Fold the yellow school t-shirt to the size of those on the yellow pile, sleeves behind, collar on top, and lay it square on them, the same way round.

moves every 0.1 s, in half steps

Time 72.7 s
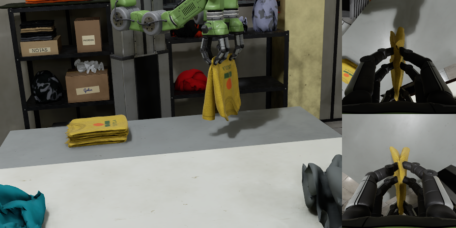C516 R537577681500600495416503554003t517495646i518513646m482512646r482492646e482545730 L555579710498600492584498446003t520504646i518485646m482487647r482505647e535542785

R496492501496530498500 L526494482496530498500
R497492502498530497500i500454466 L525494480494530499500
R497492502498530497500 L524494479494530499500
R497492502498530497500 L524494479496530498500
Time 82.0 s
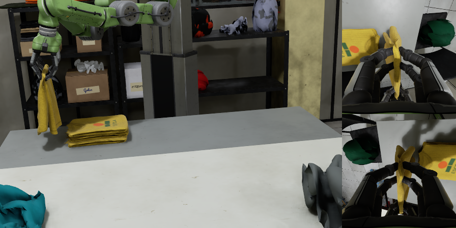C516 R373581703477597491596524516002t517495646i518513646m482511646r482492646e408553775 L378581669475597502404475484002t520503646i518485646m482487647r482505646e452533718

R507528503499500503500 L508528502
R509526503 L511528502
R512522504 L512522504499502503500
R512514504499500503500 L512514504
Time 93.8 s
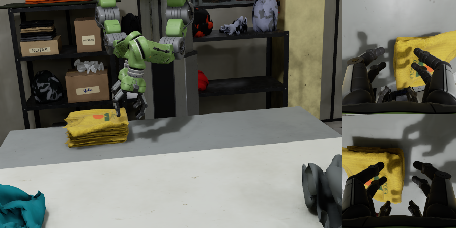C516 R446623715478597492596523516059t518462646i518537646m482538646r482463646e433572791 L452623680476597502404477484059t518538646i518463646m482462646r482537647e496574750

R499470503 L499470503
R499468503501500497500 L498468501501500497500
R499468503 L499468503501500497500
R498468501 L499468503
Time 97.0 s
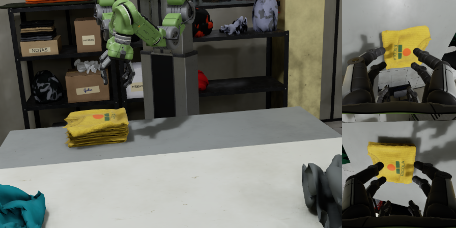C516 R437591713477597492596524516065t518459646i518541646m482541646r482460646e431556788 L443592679476597502404476484054t518535646i518465646m482465646r482535647e491562741

R489500505502502499500t500485500i500516500m500516500r500484500 L483502490499500498500t500488500i500512500m500512500r500488500
R485500506501502497500t500483500i500517500m500518500r500482500 L481504486i500507500m500507500r500493500
R481500508501500497500t500482500i500518500m500518500r500482500 L478506481499500496500t500491498i500513497m500513497r500486497
R480500509501500497500t500482500i500518500m500518500r500482500 L473510478499500496500t500499500i500502500m500501500r500498500
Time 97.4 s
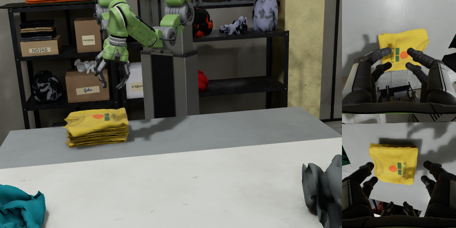C516 R434592715479597493596522516110t518437647i518562647m482562647r482438647e430557789 L438593675478598502404479484028t518522646i518479645m482478645r482521645e488562737

R475500510502500496500t500486500i500515500m500514500r500485500 L470512474498500494500t500496499i500506499m500505499r500494499
R472500509501500494500t500491500 L469514473t500486496i500519494m500519494r500481494
R472500509501502494500t500497500m500503500 L466516472497500495500t500498500i500503500m500503500r500497500
R472500512502502496500 L467520474498500494500t500505502i500493502m500494502r500507502
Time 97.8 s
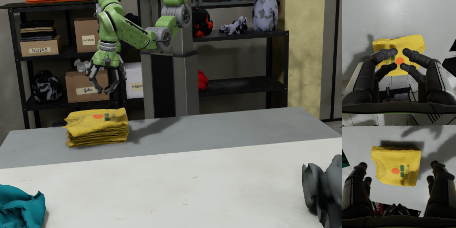C516 R429592716482598494597518516126t518425647i518574647m482574647r482426647e427557791 L432597670482598502403482484009t518514644i518489643m482488643r482510643e482561730

R471500510502502496500t500501500 L470520474498498494500m500489504
R472502509502500496500 L470520474497498495500
R472500509502500496500 L471522476497500495500
R474498511502500496500 L473524478498500497500
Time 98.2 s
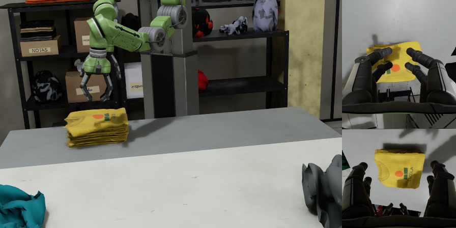C516 R422592718486599496598515515126t518426647i518574647m482574647r482426647e425557793 L425603663487599501402487484029t518523647i518478646m482478647r482522646e477560725

R472500512501502494500 L474524476499500496500
R472502512 L475524478498500494500
R472502509502500496500 L476526480497500495500
R472500509502500496500 L478526481497498495500
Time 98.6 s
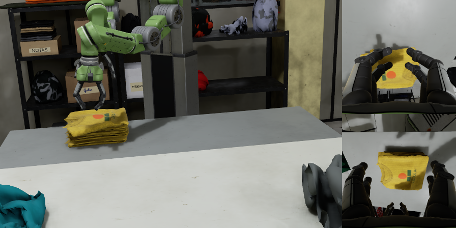C516 R416593719489599497598511515126t518426647i518574647m482574647r482426647e423557794 L420609658491600500402491484029t518523647i518478646m482478647r482522646e471558720

R472500509501502494500 L479526480
R474500511e490482510 L479528480499500496500e489498488
R474500511502500496500 L479532480499500496500e474490472
R474500511502500496500 L478534479498500494500
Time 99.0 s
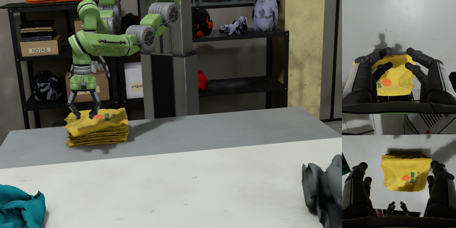C516 R411593721493600498599507515126t518426647i518574647m482574647r482426647e421555796 L415615653495600500402495483029t518523647i518478646m482478647r482522646e466557715

R472500509501502494500 L479536480499500496500
R471500510501502494500 L482538481499500496500
R471500510502500496500 L487540487499500496500
R472502509502500496500 L491540494499500496500
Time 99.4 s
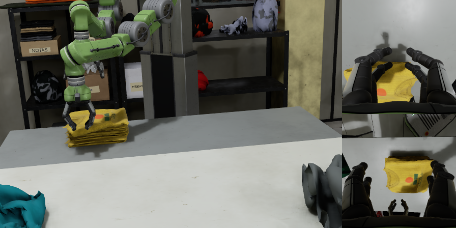C516 R404593723496600499599504514126t518426647i518574647m482574647r482426647e419554797 L412624649499600501401499483029t518523647i518478646m482478647r482522646e461552710

R477500509 L497536499
R480500509501502497500 L499532503
R483500507501502497500 L502528503
R485498506501500497500 L502524506
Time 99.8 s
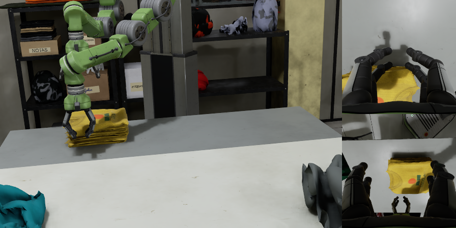C516 R400594724499600500599501513126t518426647i518574647m482574647r482426647e417554797 L411631649500600500401500483029t518523647i518478646m482478647r482522646e459551708

R489498505 L501518504
R492500506502500499500 L501514504
hold
L502500503
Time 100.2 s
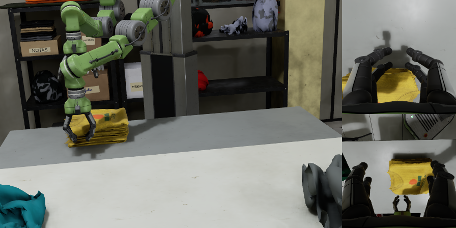C516 R399594725500600500599500513126t518426647i518574647m482574647r482426647e416554797 L411634650499600500401499483029t518523647i518478646m482478647r482522646e459551708

hold
hold
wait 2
L504496502
hold
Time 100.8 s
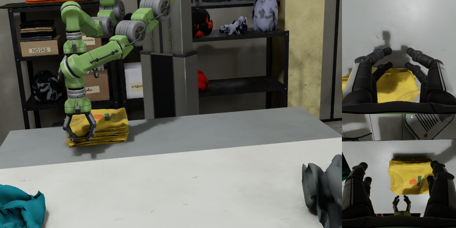C516 R399594725500600500599500513126t518426647i518574647m482574647r482426647e416554796 L411634650499600500401499483029t518523647i518478646m482478647r482522646e459551708

hold
hold
L501500504
L502500506
L501500509
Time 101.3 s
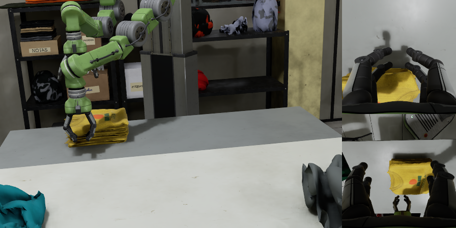C516 R399594725500600500599500513126t518426647i518574647m482574647r482426647e416554796 L412634650499600500401499483029t518523647i518478646m482478647r482522646e459551708

L500502510
L498502511
L497500514
L499500516
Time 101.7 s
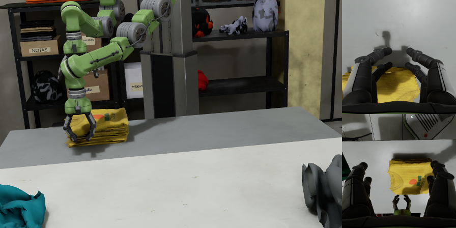C516 R399594725500600500599500513126t518426647i518574647m482574647r482426647e416554796 L411635652499600500401499483029t518523647i518478646m482478647r482522646e459553710

L500500514499500498500
L500500514
L497500514
L499498513
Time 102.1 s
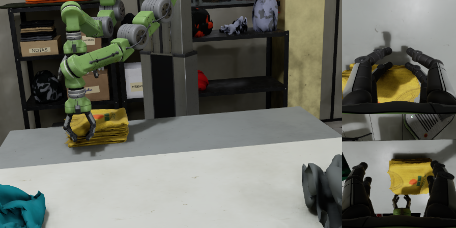C516 R399594725500600500599500513126t518426647i518574647m482574647r482426647e416554796 L410635655500600499401500483029t518523647i518478646m482478647r482522646e460555712

L500498514
L500498514
L499496513
L500496514
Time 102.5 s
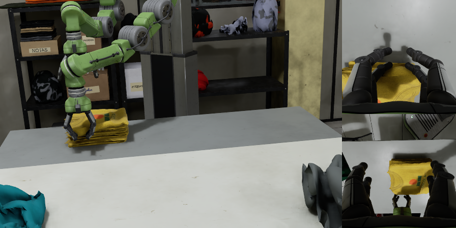C516 R399594725500600500599500513126t518426647i518574647m482574647r482426647e416554796 L410635657500600500401500483029t518523647i518478646m482478647r482522646e460557714

L500498514
L500498514
L500496514
L499496513
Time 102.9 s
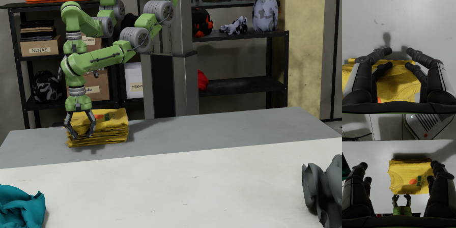C516 R399594725500600500599500513126t518426647i518574647m482574647r482426647e416554796 L410635659500600499401500483029t518523647i518478646m482478647r482522646e461558716

L500496514
L499496513
L500496510
L501496509
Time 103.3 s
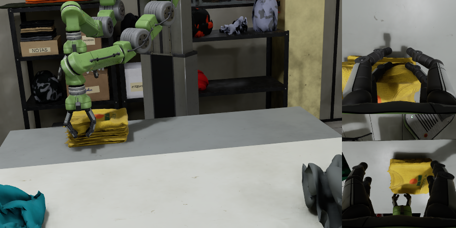C516 R399594725500600500599500513126t518426647i518574647m482574647r482426647e416554796 L410634661500600500401500483029t518523647i518478646m482478647r482522646e462560718

L502498506
hold
hold
hold
hold
hold
hold
hold
Lr500501501
hold
hold
hold
hold
Lr500499500
hold
hold
Lr500500499
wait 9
Lr500499501
hold
hold
hold
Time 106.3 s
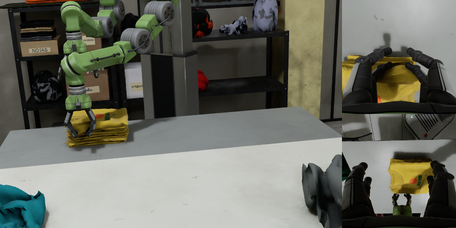C516 R399594725500600500599500513126t518426647i518574647m482574647r482426647e416554796 L410634662500600500401500483029t518523647i518478646m482478647r482522647e462560718

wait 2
Lr500500499
Rt500501500i500498500m500499500r500501500
R501500502t500507500i500493500m500493500r500507500
R499504503t500512500i500488500m500488500r500512500
R499506503t500511500i500489500m500489500r500511500
R501508504t500508499i500490499m500490499r500510499
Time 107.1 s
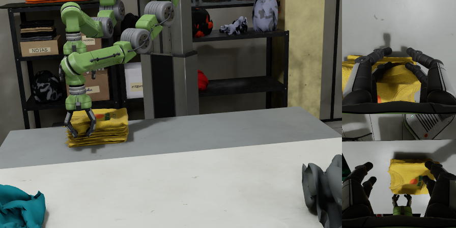C516 R398595725500600500599500513106t518439647i518561647m482561647r482439647e416554797 L410634662500600500401500483029t518523647i518478646m482478647r482522646e462560718

R501512504t500506499i500490499m500489499r500510499
R499516506t500505500i500490500m500489500r500511500
R496518505t500506500i500488500m500488500r500512500
R497520507t500507500i500488500m500487500r500512500
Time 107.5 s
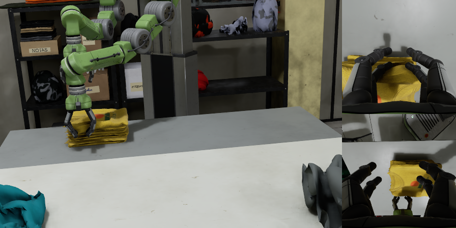C516 R398598726500600500599500513085t518446646i518548647m482547647r482452647e416556797 L410634662500600500401500483029t518523647i518478646m482478647r482522646e462560718

R499522506498498501500t500508500i500488500m500488500r500512500
R497524507t500508500i500488500m500488500r500512500
R497522507t500509500i500488500m500488500r500512500
R497524507t500509500i500488500m500488500r500512500
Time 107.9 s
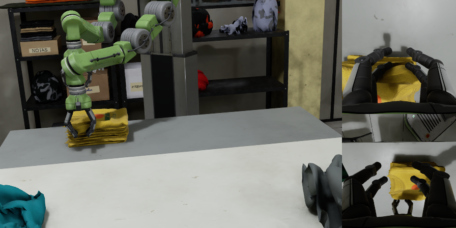C516 R397603726499600500599501514060t518457646i518533647m482532647r482467647e417559799 L410634662500600500401500483029t518523647i518478646m482478647r482522646e462560718

R499524506t500510500i500488500m500488500r500512500
R499524506499498498500t500512500i500495500m500495500r500505500 Lr500500501
R498524504t500512500i500495500m500495500r500505500
R498524504t500512500i500497500r500503500
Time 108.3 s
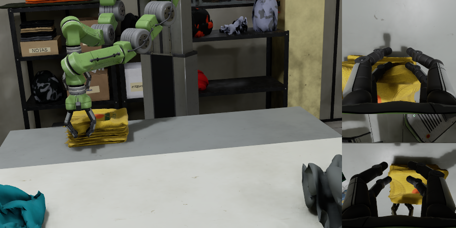C516 R397609727500600500599500515037t518472646i518525647m482524647r482475647e417562800 L410634662500600500401500483029t518523647i518478646m482478647r482523647e462560718

R498524504t500504499i500489497m500489497r500511497
R499524506t500499500i500499500m500499500r500501500
R499524506t500502500i500498500m500499500r500502500
R499524503500498500500t500512497i500487496m500488496r500512496 Lr500500499
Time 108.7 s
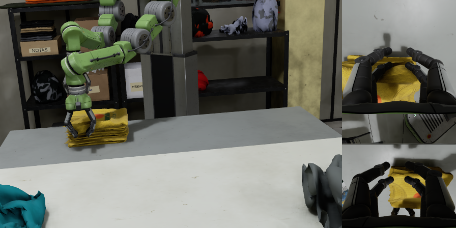C516 R396615728500600500599500515028t518476646i518520646m482519646r482480646e417565801 L410634662500600500401500483029t518523647i518478646m482478647r482523647e462560718

R499524503t500502501i500502501m500503501r500498501
R499524503t500499501
R501524504i500509502
R501524504
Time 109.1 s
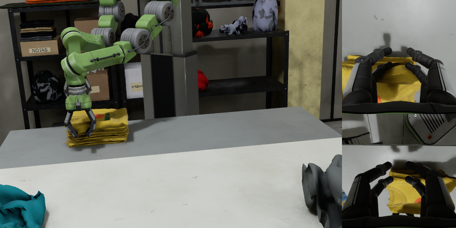C516 R396620728500600500599500516028t518478647i518522647m482522647r482479647e417567802 L410634662500600500401500483029t518523647i518478646m482478647r482523646e462560718

R501524502498498501500
R501524502
R501524502
R501524502
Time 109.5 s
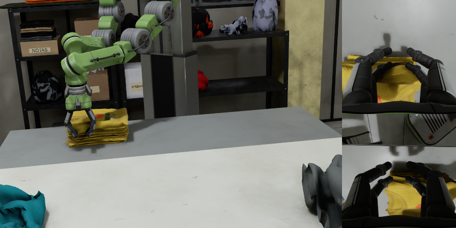C516 R396625728500600500599500517029t518478647i518523646m482522647r482478647e417569802 L410634662500600500401500483029t518523647i518478646m482478647r482523646e462560718

R501524502
R501524502 Lr500500501
R499524503
R501522502
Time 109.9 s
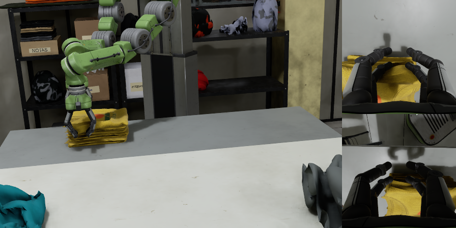C516 R396631728500600500599500517029t518478647i518523646m482522647r482478647e417571803 L410634662500600500401500483029t518523647i518478646m482478647r482523647e462560718

R501520502
R501518502
R501516502
R501512502
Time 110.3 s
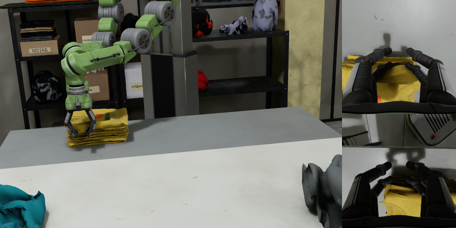C516 R396635728500600500599500517029t518478647i518523646m482522647r482478647e417572803 L410634662500600500401500483029t518523647i518478646m482478647r482523647e462560718

R501508502 Lr500500499
R499506503
R501504502
hold
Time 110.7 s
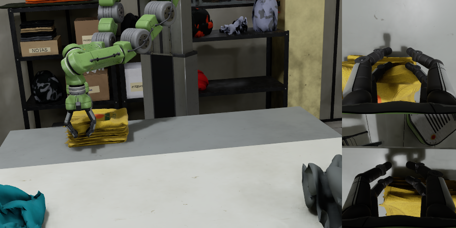C516 R396636728500600500599500517029t518478647i518523646m482522647r482478647e417572803 L410634662500600500401500483029t518523647i518478646m482478647r482523646e462560718

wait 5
R501498502 Lr500499501
hold
hold
hold
R502498499 L501498502
hold
R502498496
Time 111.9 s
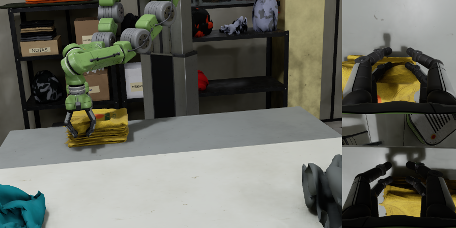C516 R396636728500600499599500517029t518478647i518523646m482522647r482478647e417572802 L410634662500600500401500483029t518523647i518478646m482478647r482522647e462560718

R501496494 Lr500500499
R502496492
R502498492 L503498501
R503498493 L502498499r500501500
